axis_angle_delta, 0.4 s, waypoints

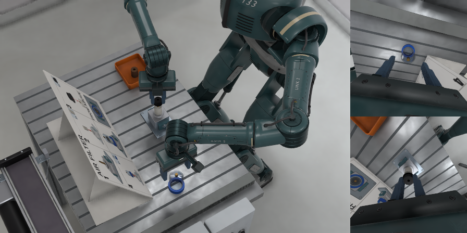R 438 60 127, 0 1 -100, -88 47 0, 23. L 513 303 107, 1 -1 -100, 100 0 1, 70. Base. Camera 922 992 1575, -28 -48 -83, -87 50 0

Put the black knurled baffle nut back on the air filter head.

right position: 0.1 0.1 -1.3; gripper: 1.2
left position: 0.0 0.0 0.0
base: 0.0 0.0 0.0
